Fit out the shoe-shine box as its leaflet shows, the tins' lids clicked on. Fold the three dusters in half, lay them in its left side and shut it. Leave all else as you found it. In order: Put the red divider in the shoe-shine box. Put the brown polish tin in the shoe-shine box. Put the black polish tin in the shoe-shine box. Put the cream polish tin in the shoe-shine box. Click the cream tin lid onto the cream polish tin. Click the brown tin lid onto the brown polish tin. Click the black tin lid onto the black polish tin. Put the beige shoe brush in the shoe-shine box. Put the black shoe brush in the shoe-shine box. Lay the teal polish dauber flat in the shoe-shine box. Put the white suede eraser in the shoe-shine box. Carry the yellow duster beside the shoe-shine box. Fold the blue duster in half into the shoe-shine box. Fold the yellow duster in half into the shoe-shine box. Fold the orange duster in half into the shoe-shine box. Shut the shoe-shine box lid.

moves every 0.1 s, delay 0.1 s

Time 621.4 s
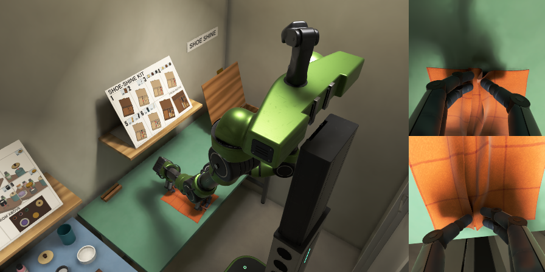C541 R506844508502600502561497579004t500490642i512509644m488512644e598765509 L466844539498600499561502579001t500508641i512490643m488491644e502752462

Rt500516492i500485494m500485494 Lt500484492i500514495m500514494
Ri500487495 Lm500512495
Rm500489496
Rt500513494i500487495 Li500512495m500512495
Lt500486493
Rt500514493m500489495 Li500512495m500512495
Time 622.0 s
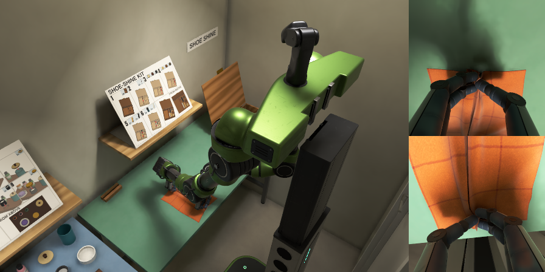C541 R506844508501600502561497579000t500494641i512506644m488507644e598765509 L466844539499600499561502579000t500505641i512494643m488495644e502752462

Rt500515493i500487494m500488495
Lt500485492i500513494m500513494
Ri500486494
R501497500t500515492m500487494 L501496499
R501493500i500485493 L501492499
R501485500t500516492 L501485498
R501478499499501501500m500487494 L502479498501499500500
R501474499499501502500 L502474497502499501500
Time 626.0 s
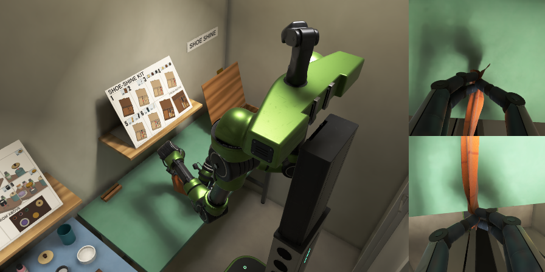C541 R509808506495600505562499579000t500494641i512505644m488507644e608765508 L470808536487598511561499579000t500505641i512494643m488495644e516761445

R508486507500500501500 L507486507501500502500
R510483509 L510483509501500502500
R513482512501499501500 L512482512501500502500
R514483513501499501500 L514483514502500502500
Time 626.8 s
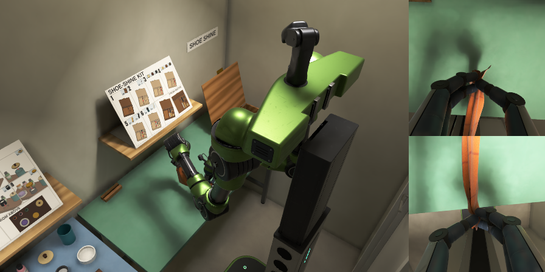C541 R515799514493600506561500579000t500494641i512505644m488507644e613764506 L476799544483598514561500579000t500505641i512494643m488495644e517761448

R511493511501500500500 L511493512
R509495508 L509495509501500501500
R505498505 L505497505
R503499502
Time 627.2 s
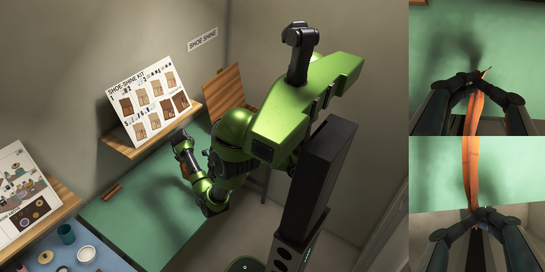C541 R519797518492599506561500579000t500494641i512505644m488507644e614764505 L480797548481597514561500579000t500505641i512494643m488495644e517760450

hold
hold
hold
hold
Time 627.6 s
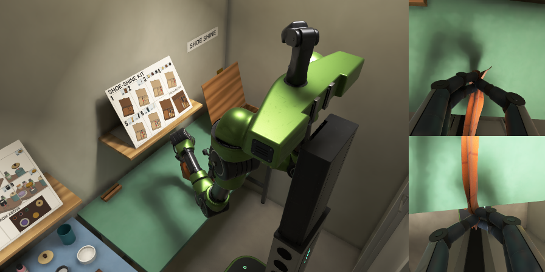C541 R519797518492600506561500579000t500494641i512505644m488507644e614764505 L480797549481597515561500579000t500505641i512494643m488495644e517760450

hold
hold
hold
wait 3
B500496500
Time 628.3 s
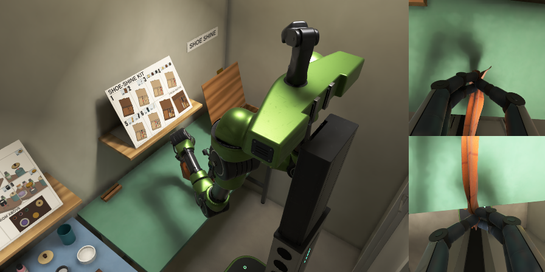C541 R519797518492600506561499579000t500494641i512505644m488507644e614764505 L480797549481597515561500579000t500505641i512494643m488495644e517760450

B500489500
R502499499500500501500 B501480500
B501472500
B501464500
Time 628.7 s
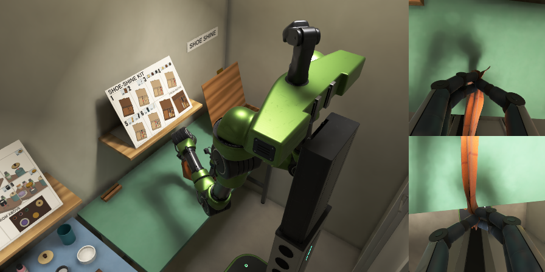C541 R523796523492599507561499579000t500494641i512505644m488507644e619764511 L484797553481597515561500579000t500505641i512494643m488495644e522760456

R503500503 B501457500
B502450500
B502444501
B502440501
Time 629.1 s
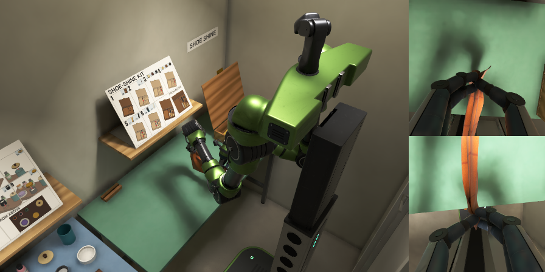C541 R535796540492599507561500579000t500494641i512505644m488507644e631764526 L496797570481597515561500579000t500505641i512494643m488495644e534760472

B502436500
B502433500
B502431500
B502431501
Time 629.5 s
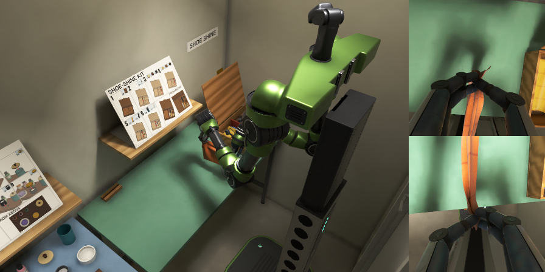C541 R552797561492599507561500579000t500494641i512505644m488507644e647764548 L513797591481597515561500579000t500505641i512494643m488495644e550760493

B503432500
B503434500
B502437500
B501440501
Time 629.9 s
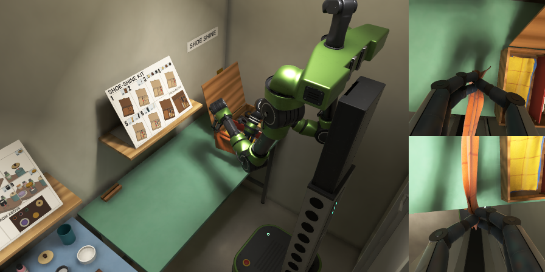C541 R568797584492599506561500579000t500494641i512505644m488507644e664764570 L529797614481597514561500579000t500505641i512494643m488495644e567760515

B502445501
B502451500
B501458500
B501465500
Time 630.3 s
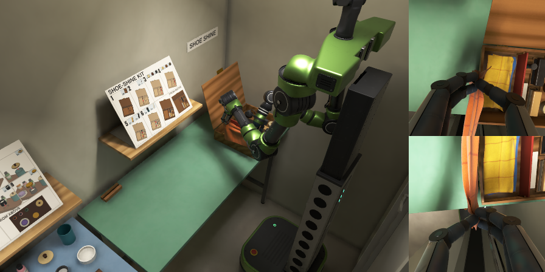C541 R581797600492599506561500579000t500494641i512505644m488507644e676764586 L542797630481597514561500579000t500505641i512494643m488495644e579760531

B501473500
B501482500
B500491500
hold
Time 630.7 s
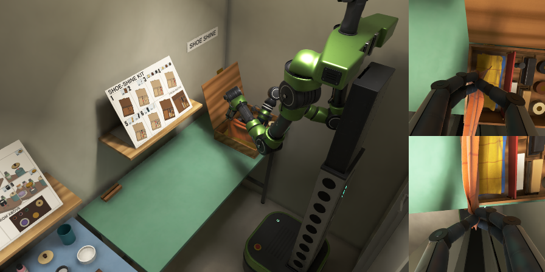C541 R586797607492599506561500579000t500494641i512505644m488507644e681764593 L547797637481597514561500579000t500505641i512494643m488495644e584760538

hold
hold
hold
hold
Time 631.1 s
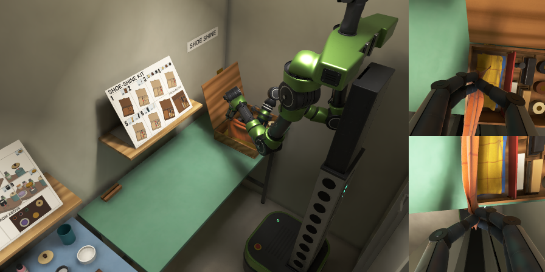C541 R585796606492599507561500579000t500494641i512505644m488507644e681764593 L546797636481597515561500579000t500505641i512494643m488495644e584760538

hold
hold
hold
hold
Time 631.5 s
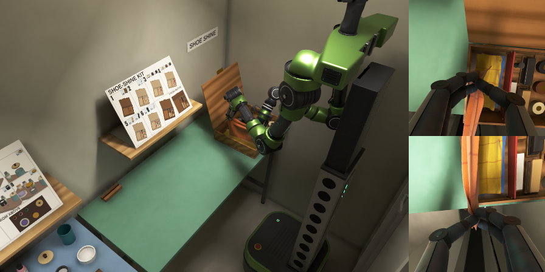C541 R586797606492599506561500579000t500494641i512505644m488507644e681764593 L547797636481597514561500579000t500505641i512494643m488495644e584760538

hold
hold
hold
hold
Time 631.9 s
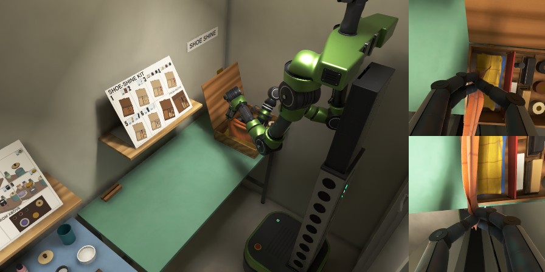C541 R586797606492599506561500579000t500494641i512505644m488507644e681764593 L547797636481597514561500579000t500505641i512494643m488495644e584760538

hold
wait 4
R500499503 L499499503
R498499507 L498499507501499501500
R497500512 L496499513501498502500
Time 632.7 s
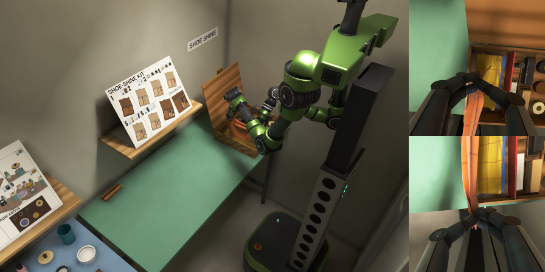C541 R586796607492599506561500579000t500494641i512505644m488507644e681764593 L547797637481597515561500579000t500505641i512494643m488495644e584760539

R495500516 L495500517501498502500
R495500518 L494499520502498502500
R494499519 L493500521502497502500
R494500518 L493501520502497503500
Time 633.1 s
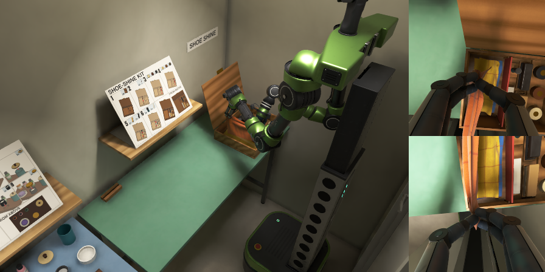C541 R584797612492599506561500579000t500495641i512505644m488507644e677764593 L545797643479597515559500581000t500505641i512494643m488495644e582758543

R494502518 L493503519502497503500
R494505517499500499500 L494507516502497503500
R495508515 L495512513502497502500
R496512509499500499500 L497517507
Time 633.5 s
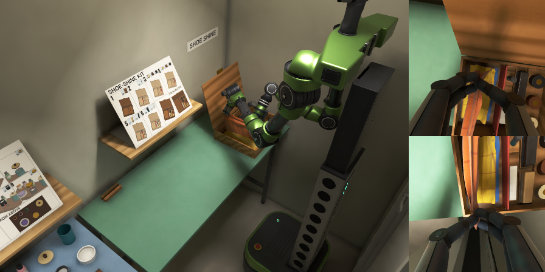C541 R581798619492600506561500579000t500495641i512505644m488507644e672765595 L542798649475596516556501583000t500505641i512494643m488495644e581756547

R498516504 L497519502501498501500
R499519499500500499500 L498521498
R499519498500500499500 L499520497501499501500
R500514497 L499514497
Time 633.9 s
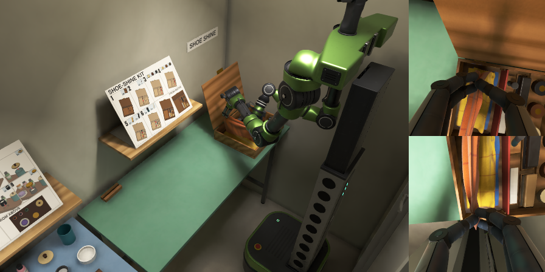C541 R580803621493600505561500579000t500495641i512505644m488507644e671765595 L541805650474595516554501584000t500505641i512494643m488495644e581756547

hold
L500502499
hold
hold
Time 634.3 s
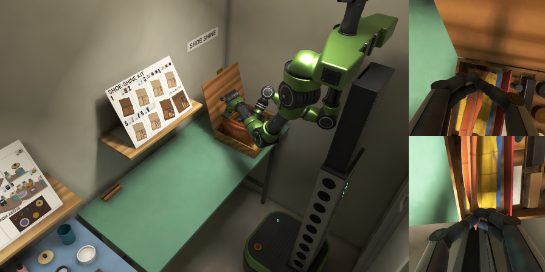C541 R580806621494600505561500579000t500495641i512505644m488507644e671765595 L541808650474595517554500584000t500505641i512494643m488495644e581757547

hold
hold
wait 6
R499506497500499499500 L497505496501499499500
R498512495 L494511492502498498500
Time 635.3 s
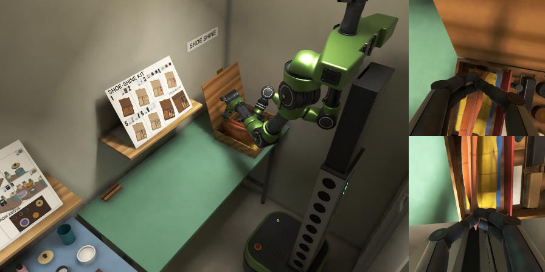C541 R580806621494600505561500579000t500495641i512505644m488507644e671765595 L541808650474595517554500584000t500505641i512494643m488495644e581757547

R496517493500499498500 L491514487503498498500
R494516491501500497500 L490512485503498498500
R491513488502500496500 L488508483503498498500
R490508485503500496500 L487504482503497497500
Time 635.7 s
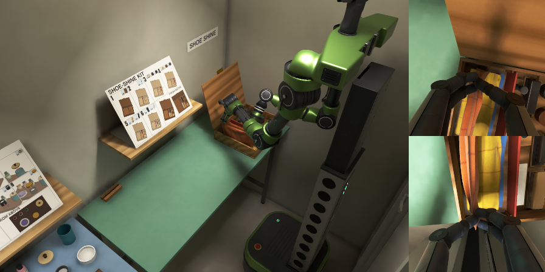C541 R578811619497600505560498580000t500494641i512505644m488507644e670765596 L538812646476595519552496585000t500505641i512494643m488495644e581758543

R489505483503500496500 L487503481503497497500
R489503482503500496500 L487501481503498498500
R489501483502500497500 L488500482503498498500
R490500484502500498500 L489500483
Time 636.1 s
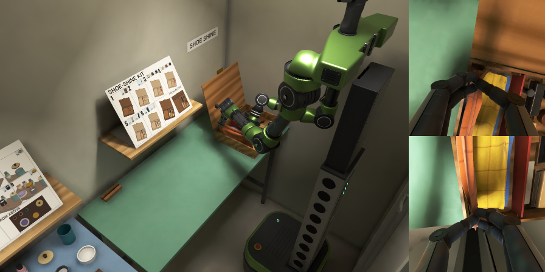C541 R575814613502600509560492579000t500494641i512505644m488507644e666765597 L534813640478595521549492587000t500505641i512494643m488495644e581760538

R493500487 L491500487
R495500490501500499500 L494500490501500500500
R497500494 L497500494
hold
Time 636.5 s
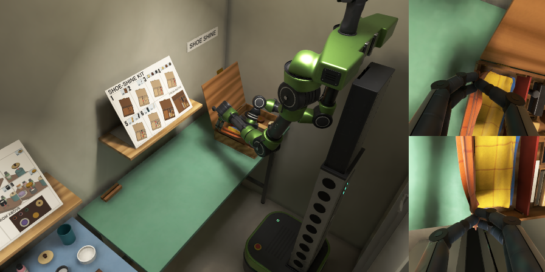C541 R572814609503599510560490579000t500494641i512505644m488507644e664765598 L531814636479595523548490587000t500505641i512494643m488495644e582760535

hold
hold
hold
hold
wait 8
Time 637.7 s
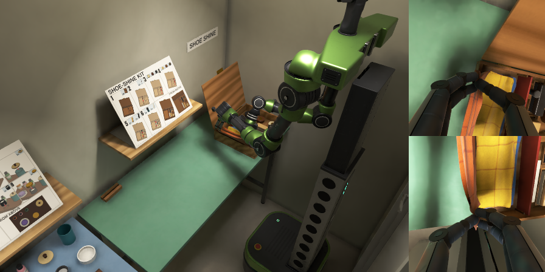C541 R572814609503599510560490579000t500494641i512505644m488507644e664765598 L530814636479595523548490587000t500505641i512494643m488495644e582760535

hold
R502501500497500502500 L501502500497500502500
R504504501494500504500 L503504501494499505500
R506507504491501506500 L506507505491498507500
R508508506490501507500 L508508508490498508500
R510508508491500506500 L510508510492498507500
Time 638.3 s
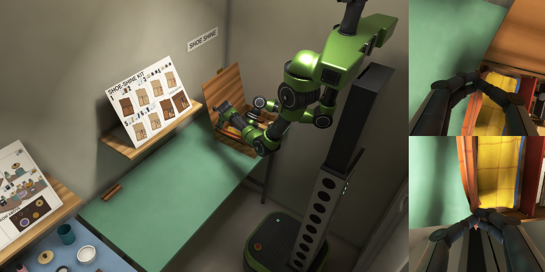C541 R572815610499600503561498579000t500495641i512505644m488507644e667765597 L531815636474595516548498588000t500505641i512494643m488495644e582760538

R511508509492500505500 L511507511493498505500
R510508510494500504500 L511507511495499504500
R510508510494500503500 L511507511496499503500
R510507510495500502500 L510506511497500503500
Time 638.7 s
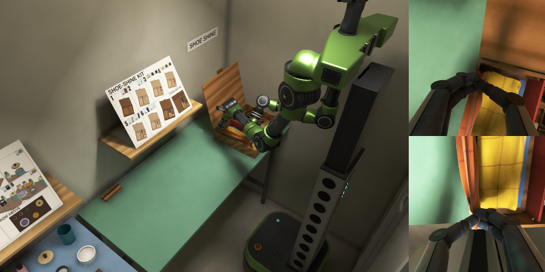C541 R575818613493600494561509579000t500495641i512505644m488507644e670765596 L534818640468594507546509588000t500505641i512494643m488495644e582758543

R510507509496500501500 L511506511497500503500
R510507509 L511507511
R509508509499500501500 L510507512498500502500
R509508509 L510508511
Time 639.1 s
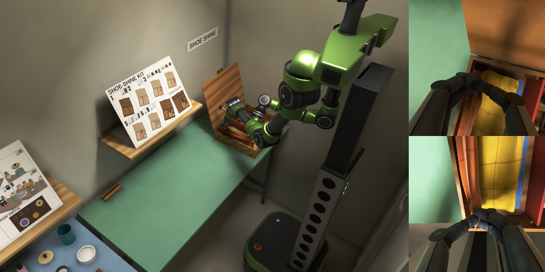C541 R578821616492599489560514579000t500495641i512505644m488507644e670765595 L538821644465594504546513588000t500505641i512494644m488495644e583756547

R508509509 L509508510
R508509508 L509508510500501500500
R508510508500500499500 L509509510
R508510508 L509510510501501500500
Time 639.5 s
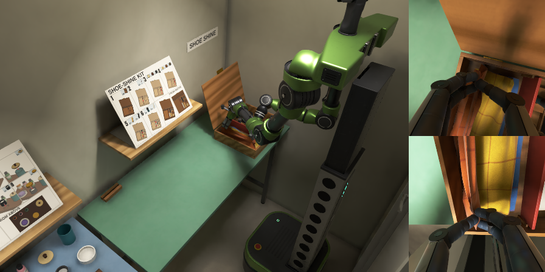C541 R581824620491599489560514579000t500495641i512505644m488506644e671765595 L541824648465593503546514588000t500505641i512494644m488495644e583755551

R507510508 L508510510501501500500
R507510507501500499500 L508510509502501499500
R507511507502500499500 L508510509502501499500
R507511506503500498500 L508510508503501499500
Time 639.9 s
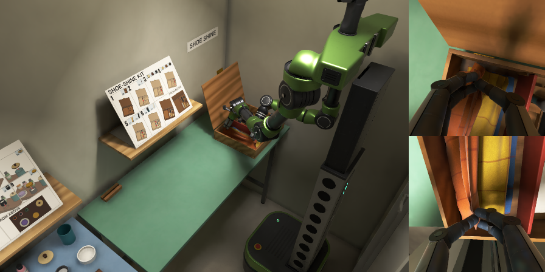C541 R583828623492599489560514579000t500495641i512505644m488506644e670765595 L544828652465594504547513587000t500505641i512494644m488495644e583753554

R507511506503500498500 L507511508503501499500
R507510507503500498500 L507511508504501498500
R507510507503500497500 L507510509504501498500
R507509508504500497500 L508509509504501498500
